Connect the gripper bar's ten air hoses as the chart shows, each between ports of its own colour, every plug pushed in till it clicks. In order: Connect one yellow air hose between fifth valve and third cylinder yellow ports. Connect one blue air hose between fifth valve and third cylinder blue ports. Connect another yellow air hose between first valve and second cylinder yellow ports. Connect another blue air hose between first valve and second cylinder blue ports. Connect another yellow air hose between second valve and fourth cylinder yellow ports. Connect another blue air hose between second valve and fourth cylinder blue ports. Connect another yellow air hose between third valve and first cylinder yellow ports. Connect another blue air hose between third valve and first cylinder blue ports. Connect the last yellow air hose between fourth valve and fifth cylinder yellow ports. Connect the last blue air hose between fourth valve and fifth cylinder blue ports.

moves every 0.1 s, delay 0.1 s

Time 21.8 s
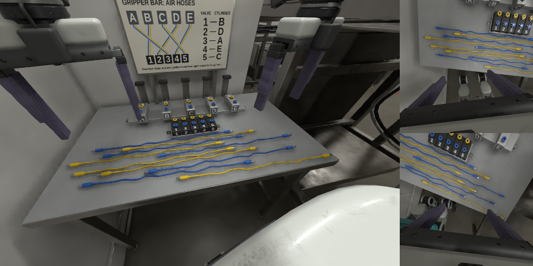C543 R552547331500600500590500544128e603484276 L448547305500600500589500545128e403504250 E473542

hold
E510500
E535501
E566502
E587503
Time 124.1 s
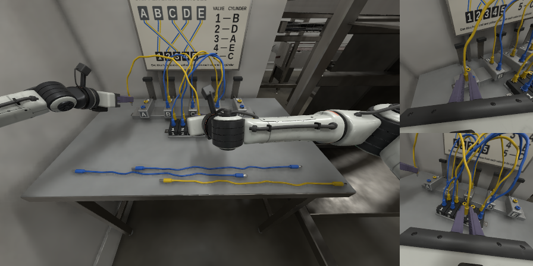C543 R496581357483545587598500519013e582546296 L422577389518545587598500480013e373539265 E500543

R486515524504511501500 L513502532504489499500
R491512533501507500500e475505504 L509503529502493500500e521504528
R495508537e486501502 L505503525
R497504535e492500501 L502503520500499500500
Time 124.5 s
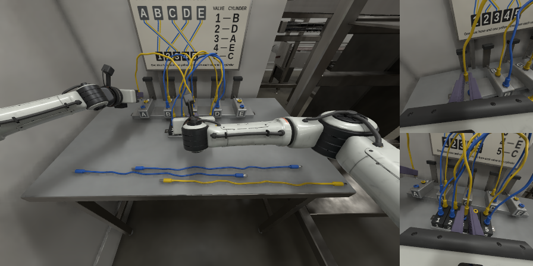C544 R491586370493542590600500507013e569550299 L427578402508542590600499491013e382542277 E500543

R498502528e494499501 L501502515
R498500519e496498501 L501501510
R500499511 L500500505
hold
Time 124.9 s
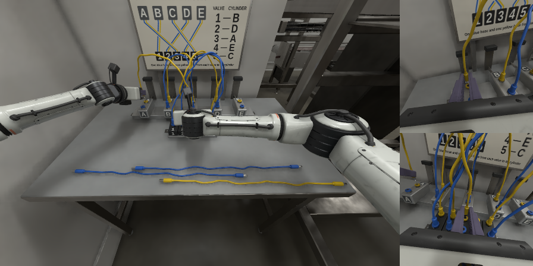C544 R490587379493542590600500508013e567549299 L427579407508542590600499491013e386542281 E500543

hold
hold
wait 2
R500503501 L500504500
R500507502 L500508500
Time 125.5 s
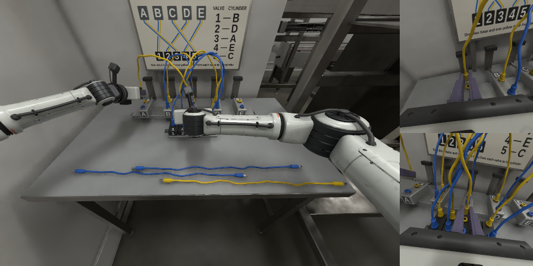C543 R490587380493542590600500508013e567550299 L427579407508542590600499491013e386542281 E500543

R500510502 L500510501
R500510501 L500510501
R500509500 L500509500
R500509500 L500508500
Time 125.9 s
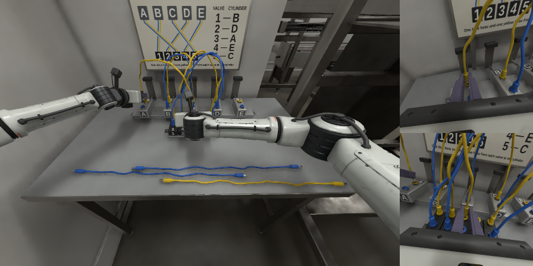C544 R490591380493542590600500508013e567552299 L427583407508542590600499491013e386545281 E500543

R500509500 L500509500
R500511500 L500511500
R500514500 L500515500
R500515500 L500516500
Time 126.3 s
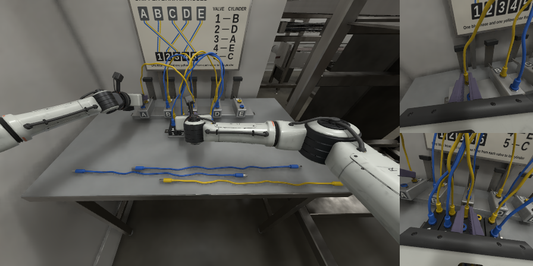C543 R490594381492541591600500508013e566554299 L427586408508541591600499491013e386547281 E500543

R500517501 L500517500
R500517501e497502500 L500519500
R500514501
R500513501
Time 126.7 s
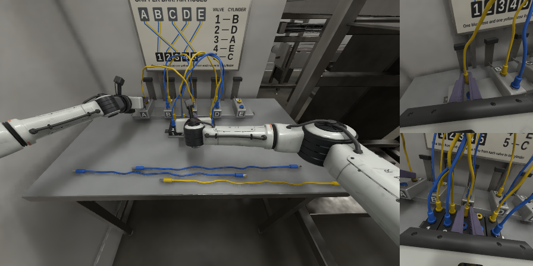C543 R490596381492539592600501508013e566555299 L427588408508539592600499491013e387549282 E500543

R500510501 L500510500
R500506501 L500506500
R500502501 L500502500
R500498500 L500498500
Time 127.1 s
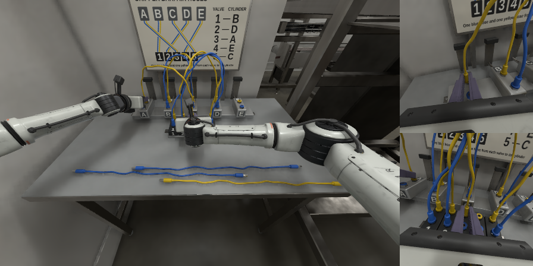C543 R490595381493541591600500508013e566555299 L427587407508541591600499491013e386548281 E500543

R500497500
hold
hold
R500497500501500500515 L500498500500500500515
R500497500501500500508 L500498500500500500508
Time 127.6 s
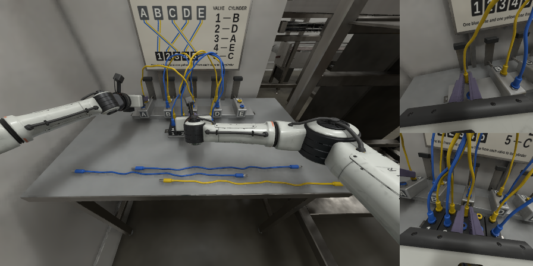C544 R490595380492543590600500508013e566554298 L427587407508542590600499491013e387547281 E500543

hold
hold
hold
hold
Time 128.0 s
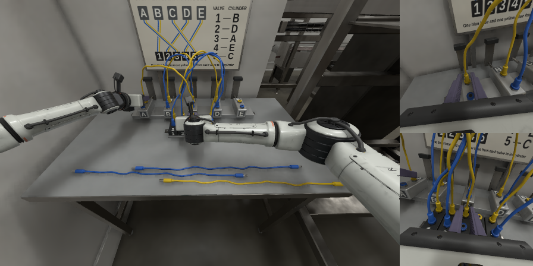C543 R490594381492542591600500508021e566554299 L427586407508542590600499491021e387547281 E500543

hold
L500500500
hold
hold
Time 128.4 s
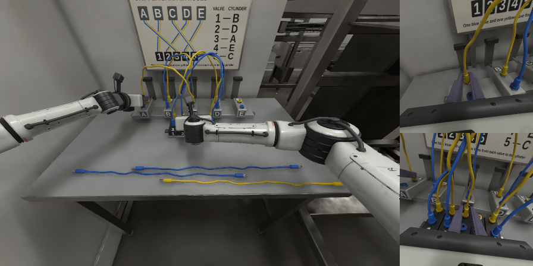C544 R490594381492542591600500508021e566554299 L427587407508542590600499491021e387547281 E500543

hold
R501500494 L500499497
R501498487 L499498493
R502496477e506497500 L498497488
R503496469499500500500e508495500 L498495483
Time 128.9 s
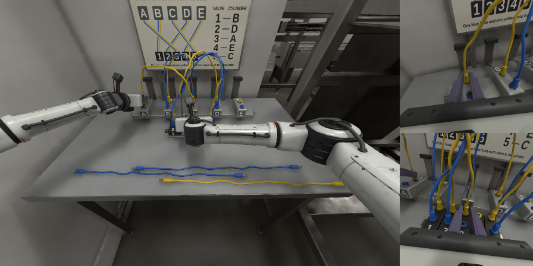C544 R490594378492542590600500508021e568554298 L427586406508542590600499491021e385547280 E500543

R504495462498500499500 L498494477499501501500
R505494458496498499500 L497494473497502502500e485488485
R506495459492495498500 L496495468492504502500
R508496464488492496500 L496497464488506503500
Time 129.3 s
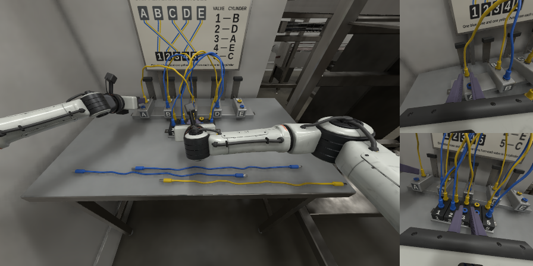C544 R492592359490546588599500511021e575552298 L426584394509546588599501489021e377542271 E500543

R509497468483489494500 L495500460484509504500
R510498471479487494500e526479495 L495501457480511504500
R511498472478486494500e524477494 L495501455479512505500
R511498473479485493500 L494502455479513506500
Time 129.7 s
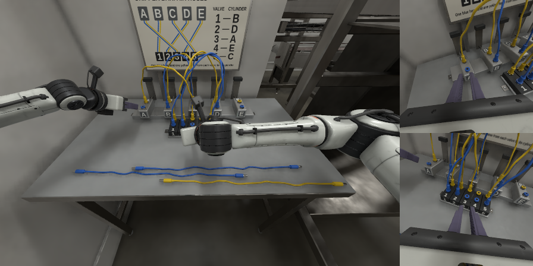C543 R497590345481569570596497528021e586544295 L423583376517567573597503476021e371534263 E500543

R511498474480484492500 L492503457480515507500
R512500475482483491500 L491504459481516508500
R514502476483482490500 L489506460482517510500
R516503477485482488500 L488508462483519511500e502492502
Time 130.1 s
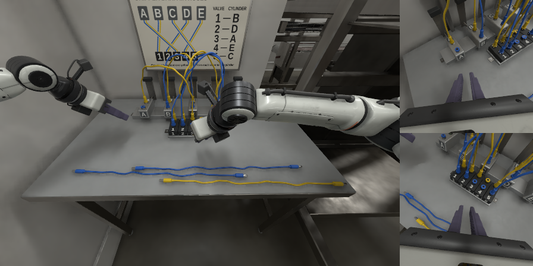C543 R502590334477588543585497552021e592538293 L419584357521586546589504454021e370532260 E500543

R516503478486482488500 L487509464484520511500e503493504
R516504478486482488500 L486509465485520512500e503494504
R516505479487482487500 L485509465485519512500
R516505480488481487500 L485509467486519513500
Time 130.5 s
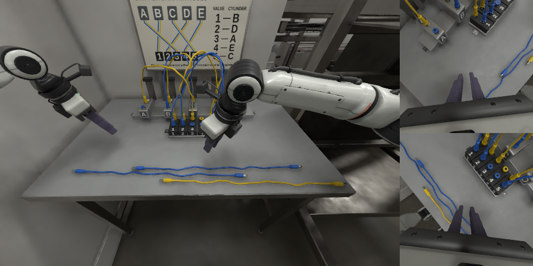C544 R508591325484597520569497572021e591536293 L414588343516596523573504431021e370530260 E500543

R516505483490481486500 L486510470488519514500
R515506485491482485500 L486510473489519515500
R515507487493482484500 L485510476491520516500
R515508490495481483500e479491506 L485511478493520517500
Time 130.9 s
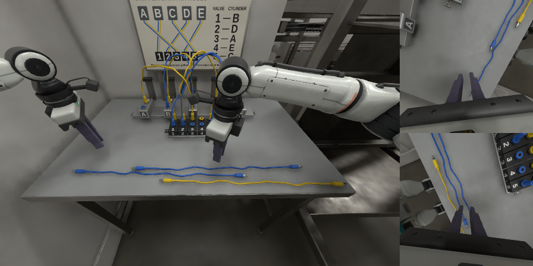C543 R516594316505600500542497591021e584534296 L407592328496600501545503411021e372529263 E500543

R514508491496481483500e477484505 L485511479495519517500
R514507491496482483500e477477503 L486510480495519517500
R512506491496484485500e478475501 L487509482495518515500
R510505493497486487500e479479500 L490508485496515513500
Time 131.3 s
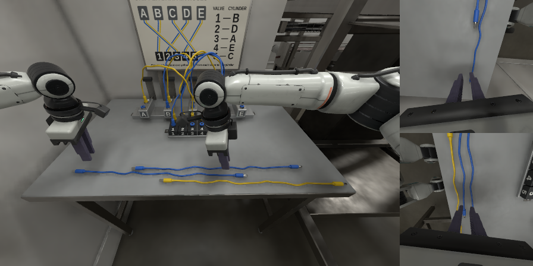C544 R522598312528596499516497599021e576527298 L401597320472596498519504402021e372529263 E500543

R508504496498490491500e484488500 L493506489497510509500
R505503497498494495500 L496504494498506505500
L498502497499503503500
R500501500500500499500
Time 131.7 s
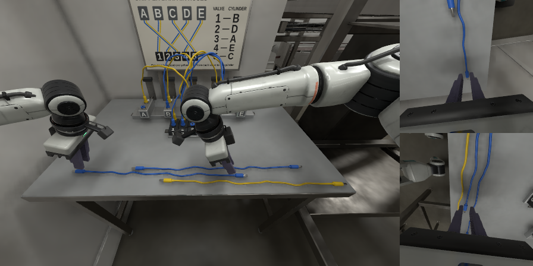C544 R525599310542591501500499600021e569522298 L398599315459591500501501400021e372529263 E500543

R500500500
R500500500500500500500
hold
hold
R504504500 L496504500
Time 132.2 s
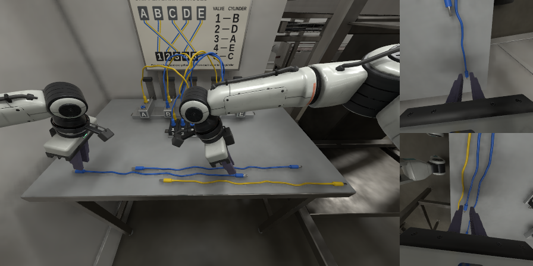C544 R525599310542591501500500600021e569522298 L398599315458591500500500400021e372529263 E500543

R509509499500501500500 L491509500499501500500
R513514499499503500500 L486513499499503500500
R515516500499503500500 L485516500500503500500
R513516500 L488516500
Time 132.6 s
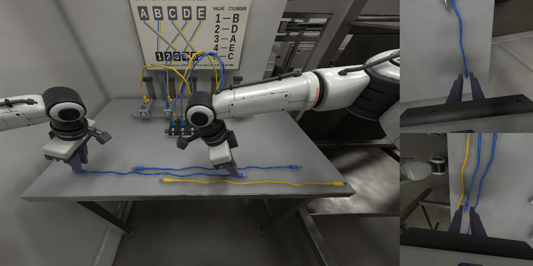C544 R529603310542591499502500600021e572524298 L394603314458591500498499400021e371531261 E500543

R509515500 L492515500e498503497
R505512500 L495512500e498500497
R503508499 L497508500
R501504500 L498503500
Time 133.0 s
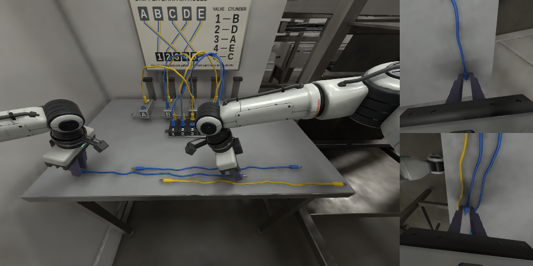C544 R533610310543590498503501600021e575528298 L390610314458591501497499400021e370533259 E500543

hold
R500500500
R500500500500500500487 L501500500500501500487
R500500500
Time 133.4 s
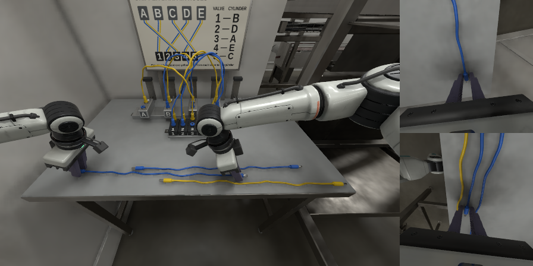C544 R533611310543590498503501600021e575528298 L389610314458591501497500400021e369533259 E500543

hold
hold
hold
hold
R500495501501501502500 L500495501500499498500
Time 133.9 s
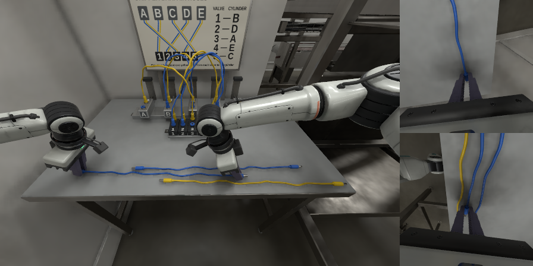C544 R533611310543590498503501600013e575528298 L390610314458591501496499400013e369533259 E500543

R499489502501501504500 L501489502500499495500
R499483504501502508500 L503483505501498492500
R499478508502504512500 L505479509502496489500
R499476513503508516500e533489486 L508476515502493484500
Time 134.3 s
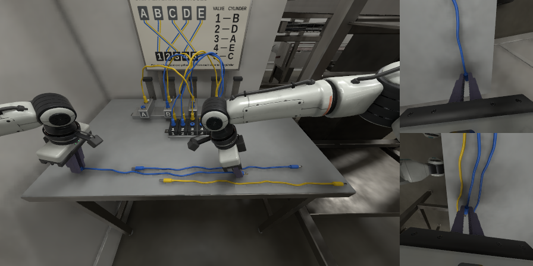C544 R533605311534594499506499600013e584525295 L390605316466594501499501400013e368531256 E500543

R498477516504511518500 L511476519503491481500
R497479519505513520500 L513478523504488480500
R498481521506515521500 L514481525504487479500
R498481522506515521500 L514482526504487479500
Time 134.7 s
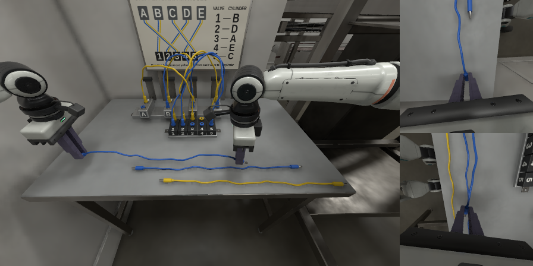C543 R532595319506600503524496597013e600523287 L395594325495600502516503401013e368530255 E500543

R497482522506515520500 L514482526505486479500
R496483522507515519500 L515483527506485480500
R494484521508516519500 L514484528507484482500e500498500
R492486521509516517500 L514487531508483484500
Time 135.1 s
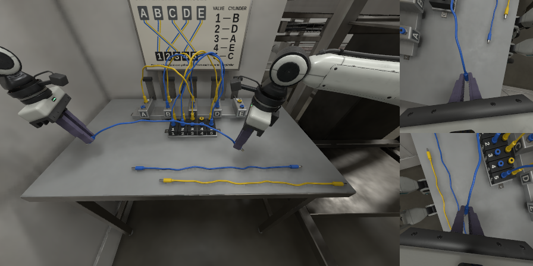C544 R531588327481597513544497590013e609526281 L401587335522597510535502406013e368531256 E500543

R490489521509517514500 L515489534509481485500
R488491521510518512500e507500493 L515492535510480487500
R486492521511518511500 L514493537511479489500
R486492520511517510500 L515493538511478489500
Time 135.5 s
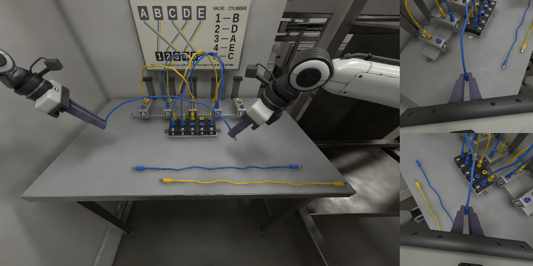C544 R526582338465586537570497572013e614528276 L409582352537586534564503423013e368532256 E500543

R485493520511517510500 L515493538511478489500
R480494520513517510500 L514493536513479490500
R475494519514517510500 L513493533515480490500
R468494518516516510500 L512492530517482490500
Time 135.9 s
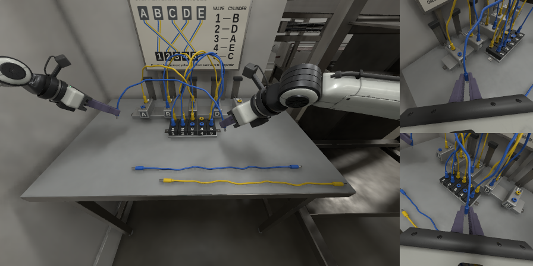C544 R518579347466572561586498551013e610531281 L415579369535572560586502449013e368534256 E500543

R462495517518515509500 L512493526518484492500e500500500
R463500514516515507500 L513495519515486494500e501502503
R467505511513514505500 L515497513512488495500
R470509512510513504500 L514500513510488497500
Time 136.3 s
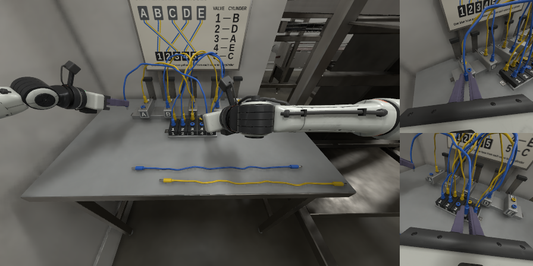C544 R502579354475552582596499529013e591539293 L420577379525552582596501471013e369536258 E500543

R474514517508513503500 L514501518508488498500
R479516522505511501500e454514512 L513503522506489498500
R486514525502508500500 L509504524503492499500
R492509523501504500500 L506503523501496500500
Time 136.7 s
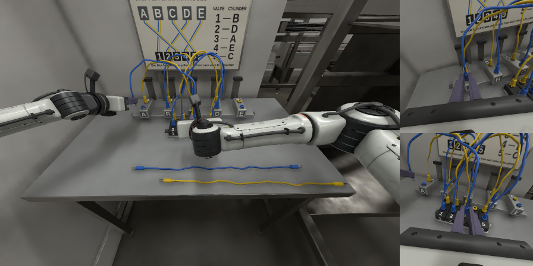C544 R492584362490542590599500511013e571545299 L426577387512542590599500487013e375541268 E500543

R497504517 L504501517500498500500
R500502511 L502502510
R500500505 L500501505
R500500502
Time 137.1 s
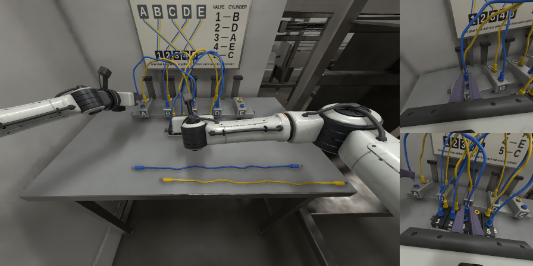C544 R490585369492542591600500509013e570546299 L427577394509542590600499490013e378541272 E500543

hold
hold
hold
R500503500 L500503500
R500507500 L501506500
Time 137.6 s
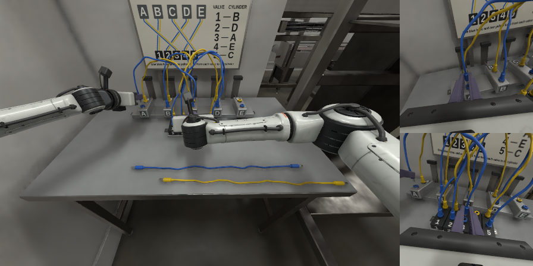C544 R490586369492542590600500509013e570546299 L427578394509542590600499490013e378541272 E500543

R500510500 L501509500
R500511500 L500510500
R500510500 L500510499
R500508500 L500508500
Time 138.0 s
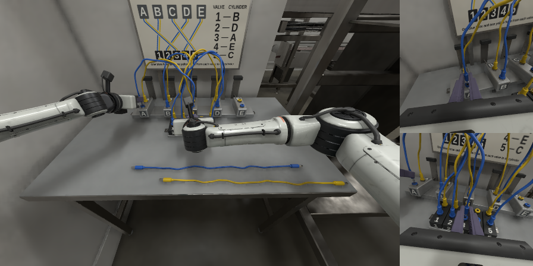C544 R490590369492542590600500509013e569549299 L427582394509542590600499490013e378544272 E500543

R500509500 L500508500
R500512499499500500500 L500511499
R500514500 L500515500
R500515499 L500516500
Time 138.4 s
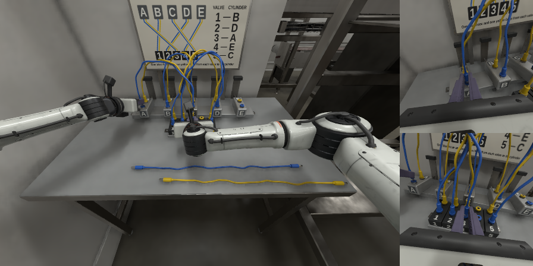C543 R490593370491541591600500509013e569551299 L427584394509541591600500490013e378545273 E500543

R500516500e498503500 L500516500
R500517500 L500518500
R500514500
R500513500 L500513500
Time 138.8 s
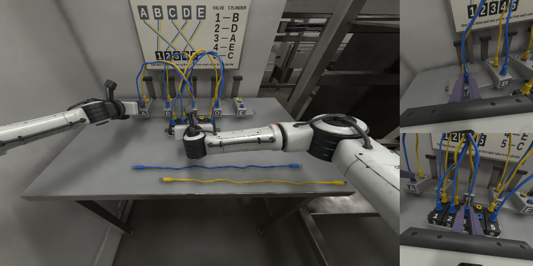C543 R490594370491539592600501509013e569552300 L427586395509539591600500490013e378547273 E500543

R500510500 L500510500
R500506500 L500505500
R500502500 L500501500
R500498499 L500498500
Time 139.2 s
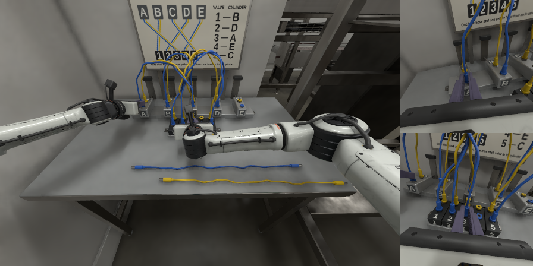C543 R490594370492541591600500509013e569551299 L427586394509541591600500490013e378546273 E500543

R500497499 L500497500
hold
hold
R500497499500500500515 L500497499501500500514
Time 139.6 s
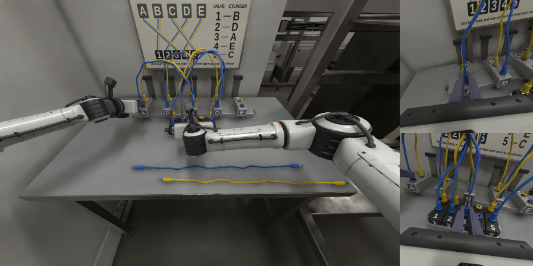C544 R490594369492542590600500509013e569551299 L428586394509543590599499490013e378545272 E500543

R500497499500500500508 L500497499501500500508
hold
hold
hold
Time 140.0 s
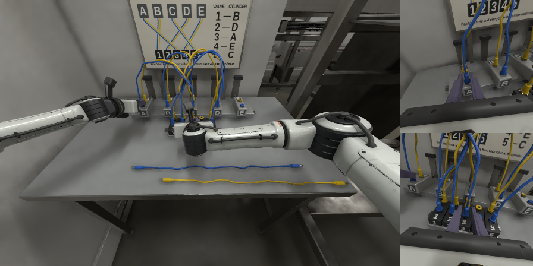C544 R490593369491542590600500509028e569550299 L428585394509542590599499490027e378545272 E500543

hold
L500501500
hold
hold
R500499495 L500499495
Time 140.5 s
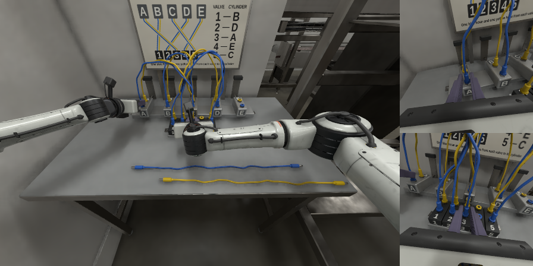C544 R490593369492542590600500509021e569550299 L427585394509542590600500490021e378546272 E500543

R501497488 L499497488e494494493
R505494479499499500500 L500495479498501501500e490490488
R510493473497497499500e518492498 L503493471496502501500
R519493469494494497500e532486495 L509494464493505502500
